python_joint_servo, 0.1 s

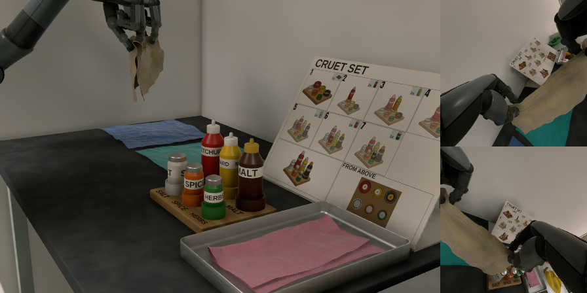R joints 102 44 -83 113 -119 102 -67, 487 -18 301, 18 -11 -98, 88 -43 21, 0, tips 16 40 122, 24 52 124, 6 45 63, -14 43 56. L joints 26 26 -9 122 38 -87 4, 584 144 297, 18 -11 -98, -81 54 -21, 0, tips 15 -41 122, 24 -54 124, 6 -45 63, -14 -43 56. Torso joints 707. Base. Camera 148 -1008 390, 46 84 -28, 88 -48 1
right.servo_j([1.776, 0.771, -1.444, 1.968, -2.074, 1.773, -1.174])
right.gripper.move(0.000)
right.move_thumb(0.016, 0.040, 0.122)
right.move_index(0.024, 0.052, 0.124)
right.move_middle(0.006, 0.045, 0.063)
right.move_ring(-0.014, 0.043, 0.056)
left.servo_j([0.455, 0.449, -0.165, 2.132, 0.670, -1.520, 0.076])
left.gripper.move(0.000)
left.move_thumb(0.015, -0.041, 0.122)
left.move_index(0.024, -0.054, 0.124)
left.move_middle(0.006, -0.045, 0.063)
left.move_ring(-0.014, -0.043, 0.056)
torso.move(0.707)
base.move(0.000, 0.000, 0.000)

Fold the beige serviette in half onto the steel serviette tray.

right.servo_j([1.776, 0.775, -1.444, 1.971, -2.074, 1.772, -1.175])
right.move_thumb(0.019, 0.054, 0.117)
right.move_index(0.023, 0.038, 0.117)
right.move_ring(-0.013, 0.043, 0.056)
left.servo_j([0.457, 0.449, -0.167, 2.132, 0.668, -1.521, 0.078])
left.move_thumb(0.019, -0.054, 0.117)
left.move_index(0.023, -0.039, 0.117)
left.move_ring(-0.013, -0.043, 0.056)
base.move(0.009, 0.000, -0.080)
